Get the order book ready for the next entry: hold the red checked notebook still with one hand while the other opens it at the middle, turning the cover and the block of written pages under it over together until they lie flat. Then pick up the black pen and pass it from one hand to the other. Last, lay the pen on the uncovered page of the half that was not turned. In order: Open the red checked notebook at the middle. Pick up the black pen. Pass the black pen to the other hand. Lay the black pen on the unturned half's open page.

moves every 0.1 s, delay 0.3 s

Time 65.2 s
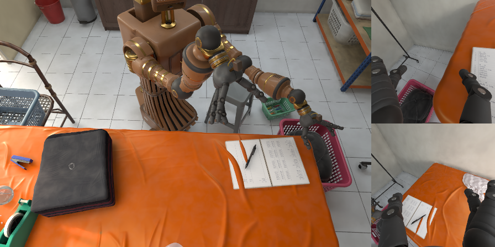C558 R544646353547550427416500446126t500424645i523603629m500574646r477603629e497697417 L661753383549546426413527460111t500566645i523400631m500437647r477397629e579736493

L500502500
L500511500
L500520500
L500522500
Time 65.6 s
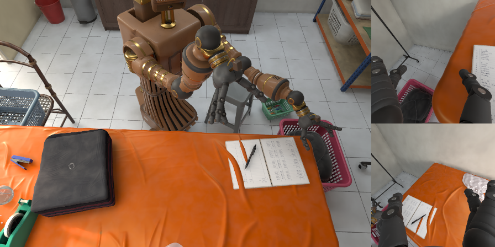C558 R544646353547550427416500446126t500424645i523603629m500574646r477603629e497697417 L661754384549546426413528460111t500566645i523400631m500437647r477397629e578737493

L500517500
L499510500
L499505500
L495502500
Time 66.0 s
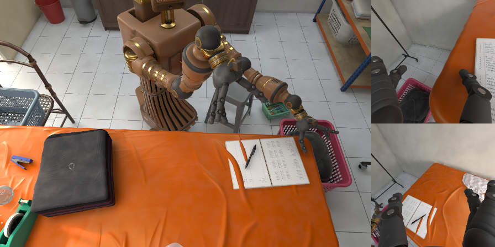C558 R544646353547550427416500446126t500424645i523603629m500574646r477603629e497697417 L661762383549546426413527460111t500566645i523400631m500437647r477397629e578738494

L490502500500501500500
L482502501501506500500
L475502503503511501500
L471501505505515501500t500502500
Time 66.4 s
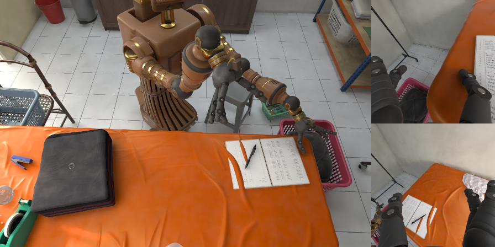C558 R544646353547550427416500446126t500424645i523603629m500574646r477603629e497697417 L659763383549545425413527460110t500565645i523400631m500437647r477397629e578740494

L469501505505517501500t500504499
L468502503505517501500t500505499
L468502502504517501500
L467502501504516500500t500506498
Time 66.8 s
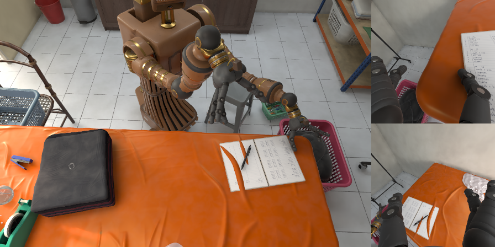C558 R544646353547550427416500446126t500424645i523603629m500574646r477603629e497697417 L646763385532550419406528480109t500563646i523400631m500437647r477397629e575753497

L467502500504515500500
L466502498504514500500t500506498
L466502497503514500500t500506498
L466502496502513500500
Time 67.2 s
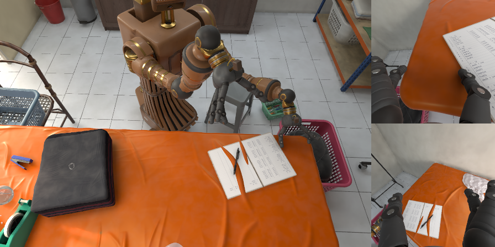C558 R544646353547550427416500446126t500424645i523603629m500574646r477603629e497697417 L634763386515554417404528500109t500563645i523400631m500437647r477397629e573756498

L467502495502512499500t500505499
L467502494502512499500t500505499
L467503493501512500500
L472503494500511500500
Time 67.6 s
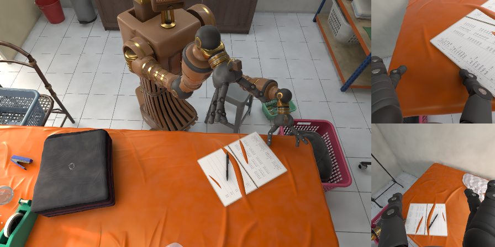C558 R544646353547550427416500446126t500424645i523603629m500574646r477603629e497697417 L619763385499557417406527520111t500566644i523400631m500437647r477397629e570758497

L478503495500509500500
L483503496500506500500
L488502497500504499500
L493502498t500503500
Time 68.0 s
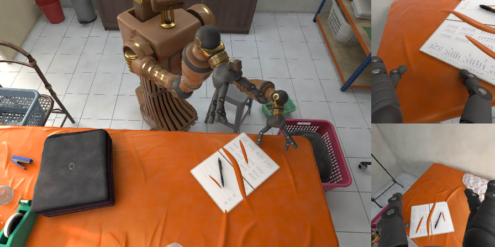C558 R544646353547550427416500446126t500424645i523603629m500574646r477603629e497697417 L607763383486557419410527535112t500566644i523400631m500437647r477397629e567759495

hold
hold
L499503499
L498503498t500502500
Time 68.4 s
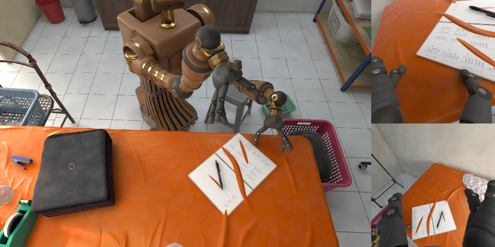C558 R544646353547550427416500446126t500424645i523603629m500574646r477603629e497697417 L603763382482557420412527539113t500567645i523400631m500437647r477397629e565758494

L494503497500502500500
L488503494499504500500
L481503491499506499500t500502499
L474503488499508499500
L470503486499509500500
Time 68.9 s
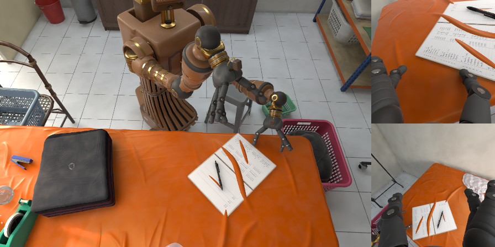C558 R544646354547550427416500446126t500424645i523603629m500574646r477603629e497697417 L600763381479557420413527542112t500566645i523400631m500437647r477397629e565758493

L471503486498508500500
L471502485498508500500
L471502485498508501500
L471502484498507501500
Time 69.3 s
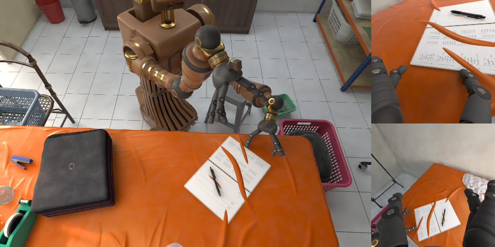C558 R544646353547550427416500446126t500424645i523603629m500574646r477603629e497697417 L590763377470555422418527551112t500566645i523400631m500437647r477397629e563756491

L472502484498507501500
L472502483497507501500t500501500
L474502483497506501500
L479502486497504501500
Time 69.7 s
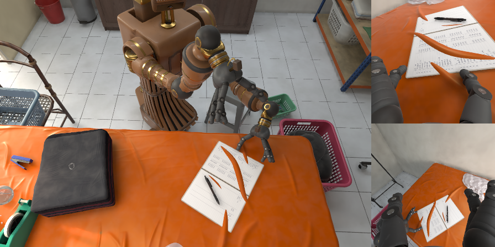C558 R544646353547550427416500446126t500424645i523603629m500574646r477603629e497697417 L577763371460553425424527560112t500567645i523400631m500437647r477397629e559752487

L484502489498503500500t500499500
L489502492499502500500
L492502494499501500500
hold
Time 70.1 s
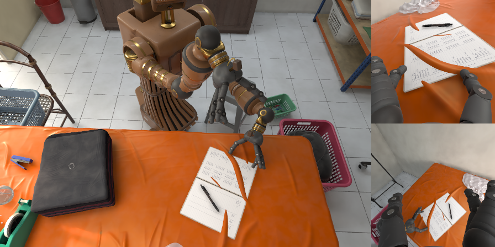C558 R544646353547550427416500446126t500424645i523603629m500574646r477603629e497697417 L567763364452549427429527565113t500567644i523400631m500437647r477397629e557744483

Lt500500501
L500501502
L502501504
L502502504
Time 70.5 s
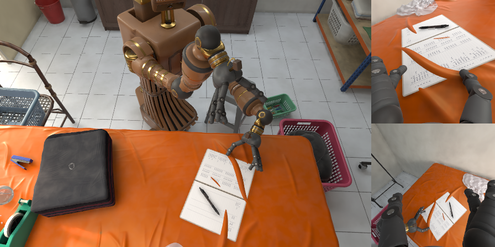C558 R544646354547550427416500446126t500424645i523603629m500574646r477603629e497697417 L565763363450548428430527566112t500566644i523400631m500437647r477397629e557742482

hold
hold
Lt500501499
L500500500t500506499m500495500
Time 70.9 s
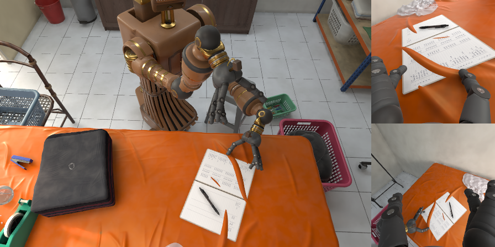C558 R544646353547550427416500446126t500424645i523603629m500574646r477603629e497697417 L565763364451548427429527566110t500565646i523400631m500437647r477397629e556745483

L501490500t500512499m500489500
L502477501t500513498
L507465509501498500500t500507499
L513461519502496501500t500501500
L520470529504493502500
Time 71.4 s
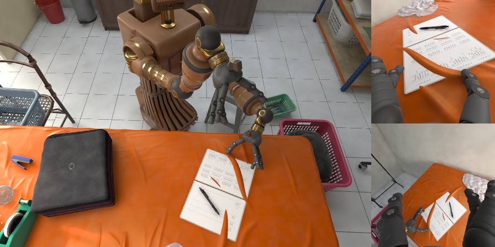C558 R544646353547550427416500446126t500424645i523603629m500574646r477603629e497697417 L565761364451548428430527566126t500573645i523400631m500428647r477397629e557745483

L524480538506491502500
L523486544506489502500
L520489546506488502500
L516492545506488502500
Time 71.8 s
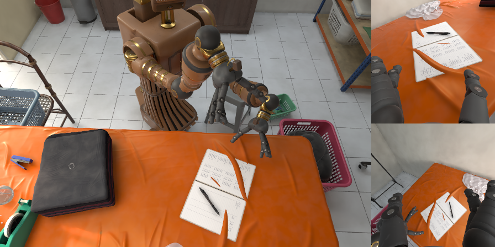C558 R544646353547550427416500446126t500424645i523603629m500574646r477603629e497697417 L574746376458552426423522559126t500576644i523400631m500426647r477397629e558751486

L513494542506489502500
L509496533505491501500
L505498524503494501500
L502499513502497501500
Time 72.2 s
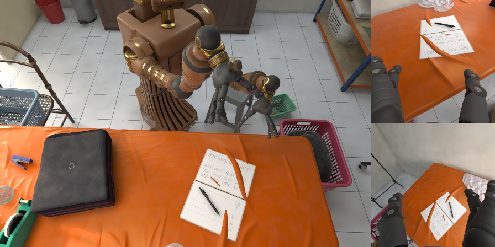C558 R544646353547550427416500446126t500424645i523603629m500574646r477603629e497697417 L582742394469556423413516547126t500576645i523400631m500426647r477397629e558760491

L501499504501499500500
hold
hold
R507509498501500501500
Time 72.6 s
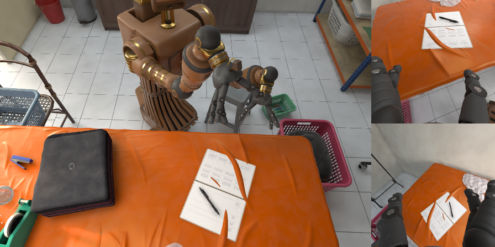C558 R544646353547550427416500446126t500424645i523603629m500574646r477603629e497697417 L584741402475559423409513540126t500576645i523400631m500426647r477397629e559766495

R517519495503499502500
R526531492504498503500
R532540490505498503500
R534544491505498503500
R533545492504497502500
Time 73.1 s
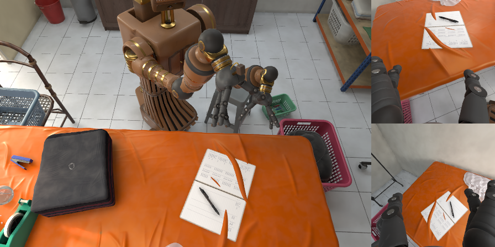C558 R549652352546553429416500445126t500424645i523603629m500574646r477603629e498700418 L584741402475559424409513540126t500576645i523400631m500426647r477397629e559765495

R531546493504497501500
R529547493503497500500
R529548493503497498500
R529549494503497497500
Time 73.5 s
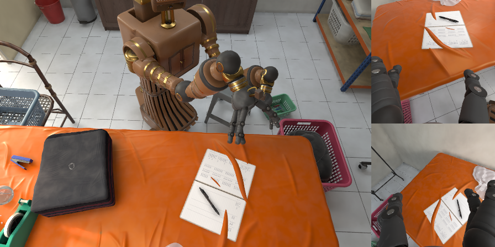C558 R562670348546559434418500443126t500424645i523603629m500574646r477603629e501706419 L584741402475559424409513540126t500576645i523400631m500426647r477397629e559765495

R527549494502497497500
R526549494502497497500
R526550494501497497500
R525550494501498496500
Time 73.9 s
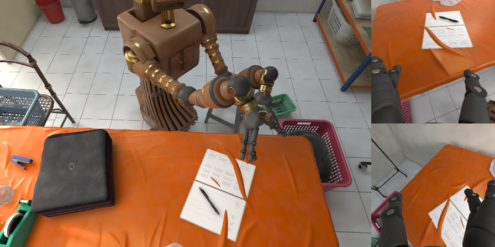C558 R576692345550562440421505439126t500424645i523603629m500574646r477603629e503717420 L584741402475559424409513540126t500576645i523400631m500426647r477397629e559765495

R524551495501499496500
R523551496500498496500
R521552497500498495500
R518553497501498494500
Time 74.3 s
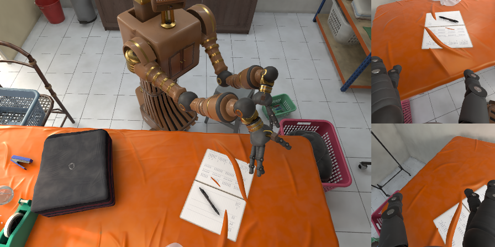C558 R587714342555561443423510436126t500424645i523603629m500574646r477603629e503728422 L584741402475559424409513540126t500576645i523400631m500426647r477397629e559765495

R515553497501499494500
R511549498501499495500
R506539500501499497500
R501528500
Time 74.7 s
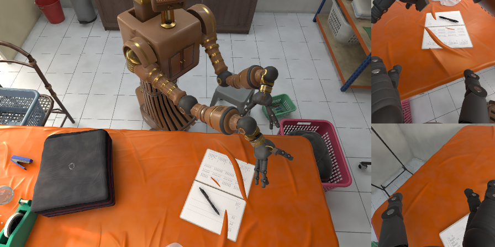C558 R598741340562557446426517434126t500424645i523603629m500574646r477603629e503741425 L584741402475559424409513540126t500576645i523400631m500426647r477397629e559765495

R500521501500500499500
R500516501
R500510500
R499505500
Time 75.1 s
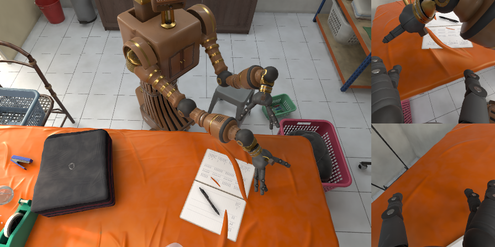C558 R600756339564555447428520434126t500424645i523603629m500574646r477603629e501746426 L584741402475559424409513540126t500576645i523400631m500426647r477397629e559765495

R496502501
R493500503
R488500507
R484500512
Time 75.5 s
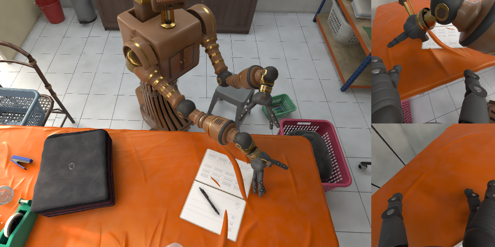C558 R600761339565555447428521434126t500424645i523603629m500574646r477603629e501748427 L584741402475559424409513540126t500576645i523400631m500426647r477397629e559765495

R482500515
R483500516
R486500512
R490500509
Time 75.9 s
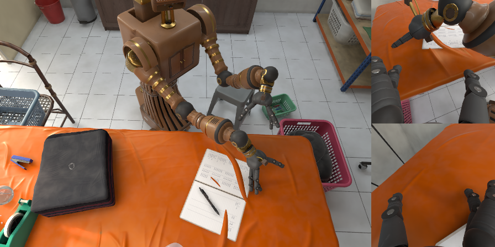C558 R595761343565555447428521434126t500424645i523603629m500574646r477602630e497760430 L584741402475559424409513540126t500576645i523400631m500426647r477397629e559765495

R493500506
R495500504
Rr500502499
hold
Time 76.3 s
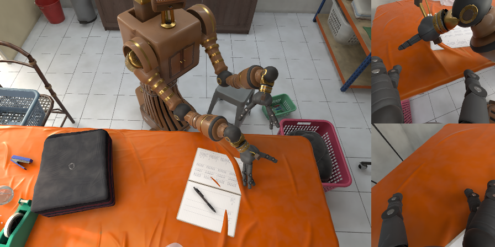C558 R589761349565554447428521434126t500424645i523603629m500574646r477602630e495766434 L584741402475559424409513540126t500576645i523400631m500426647r477397629e559765495

R503500500
R505500499r500503498
R505500499r500502498
Rr500502498 L500500500
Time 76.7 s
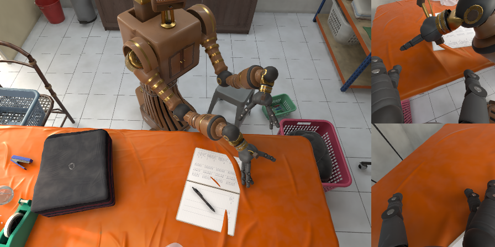C558 R588761349565555447428521434126t500424645i523603629m500574646r477602630e495766434 L584741402475559424409513540126t500576645i523400631m500426647r477397629e559765495

R500499500r500499501
hold
R500498500r500498502
R500488500r500498502
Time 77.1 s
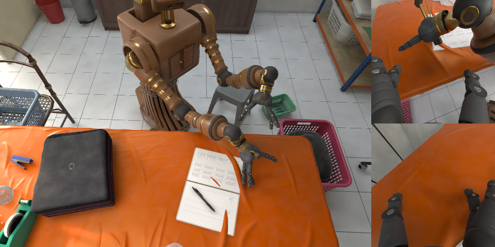C558 R590761349564555447428521434126t500424645i523603629m500574646r477605627e496765434 L584741402475559424409513540126t500576645i523400631m500426647r477397629e559765495

R499475499500500501500
R491462497500500504500
R481456494500501507500
R467464490500502508500
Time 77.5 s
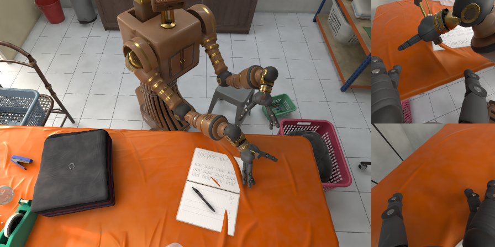C558 R590759349564555447428521434126t500424645i523603629m500574646r477604628e496764433 L584741402475559424409513540126t500576645i523400631m500426647r477397629e559765495

R456476487500502508500
R454486487501503508500
R458491489503504507500
R467495493504503505500
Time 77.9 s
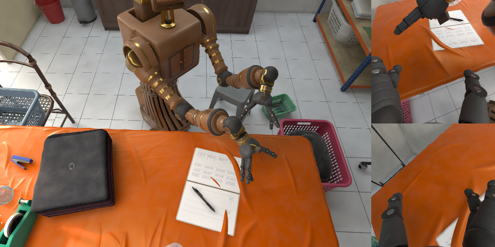C558 R581743346559560446425514435126t500424645i523603629m500574646r477603629e497757427 L584741402475559424409513540126t500576645i523400631m500426647r477397629e559765495

R476497495503502503500
R487499497502501502500
hold
hold
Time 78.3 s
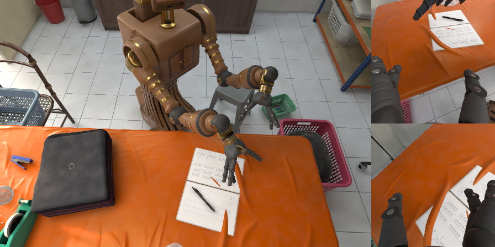C558 R562739341549568446421509439126t500424645i523603629m500574646r477603629e489756420 L584741402475559424409513540126t500576645i523400631m500426647r477397629e559765495

hold
hold
hold
hold
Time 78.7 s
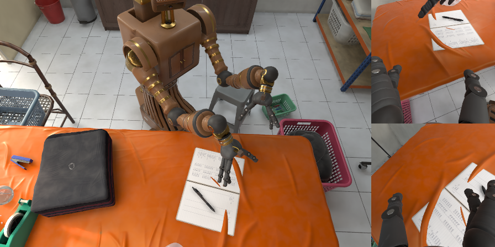C558 R560739341548569446421509440126t500424645i523603629m500574646r477603629e489756419 L584741402475559424409513540126t500576645i523400631m500426647r477397629e559765495

hold
hold
hold
hold
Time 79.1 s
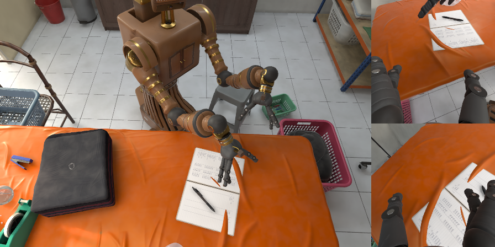C558 R560739341548569446420509440126t500424645i523603629m500574646r477603629e489756419 L584741402475559424409513540126t500576645i523400631m500426647r477397629e559765495

hold
hold
hold
hold
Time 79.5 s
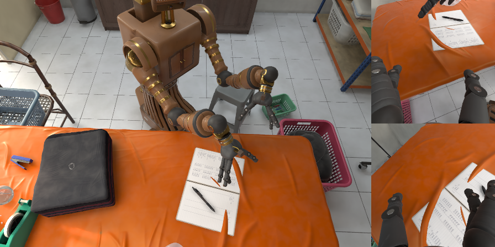C558 R560739341548569446420509440126t500424645i523603629m500574646r477603629e489756419 L584741402475559424409513540126t500576645i523400631m500426647r477397629e559765495

done
